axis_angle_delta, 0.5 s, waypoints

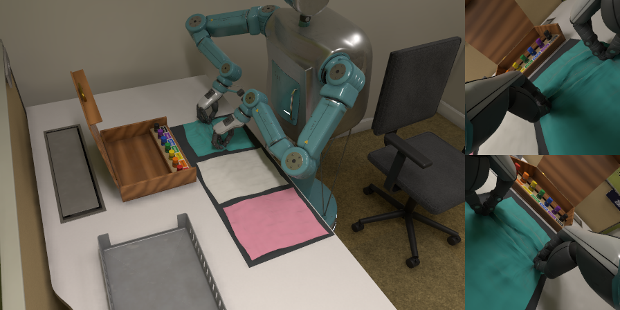R 413 -121 17, 2 4 -100, 100 7 2, 0, tips 13 37 122, 20 42 123, 6 47 124. L 417 31 15, 2 -4 -100, -100 7 -2, 0, tips 13 -38 122, 21 -43 123, 4 -52 123. Base. Camera 917 1073 955, -35 -67 -65, -90 42 5

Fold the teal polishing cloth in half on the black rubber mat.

right position: 0.0 -0.2 0.7; rotation: -0.61 0.72 -0.33 0.2; thumb: 0.5 2.4 -1.0; index: -0.2 -1.5 -0.9; middle: -0.1 -0.9 -0.5
left position: 0.1 0.2 0.8; rotation: 0.91 0.18 0.36 0.2; thumb: 0.6 -2.4 -1.1; index: -0.2 1.6 -0.9; middle: 0.0 0.5 -0.2
